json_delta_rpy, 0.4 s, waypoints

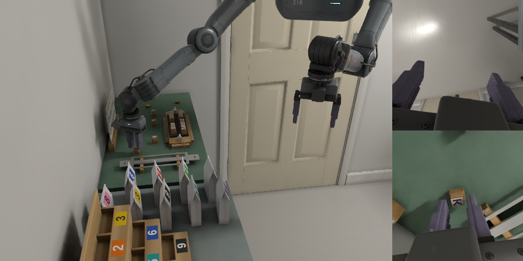R 468 -626 43, 0 0 -100, 8 100 0, 28. L 565 29 291, 0 0 -100, 0 -100 0, 94. Base. Camera 1543 -15 773, -83 -27 -48, -30 95 -2

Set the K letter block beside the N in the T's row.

{"right": {"position": {"x": 0.8, "y": 0.7, "z": -7.2}, "rotation": {"roll": -0.1, "pitch": -0.1, "yaw": 0.0}, "grip": 0.09}, "left": {"position": {"x": -0.1, "y": 0.2, "z": -0.1}}, "base": {"forward": 0.1, "left": 0.1, "turn_left": 0.0}}
